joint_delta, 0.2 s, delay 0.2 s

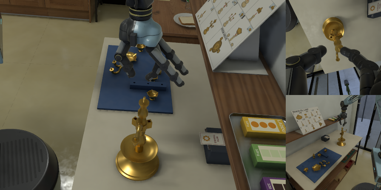R joints 47 27 5 91 -4 57 -3, 577 -494 378, 5 -7 -100, 79 -61 8, 31, tips 0 -28 176, 30 125 157, 0 26 178, -30 125 157. Torso joints 564. Camera 301 -1159 906, 31 70 -65, 94 -34 8

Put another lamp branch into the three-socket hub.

R446467507621521397653499t500500500i500500500m500500500r500500500 T499
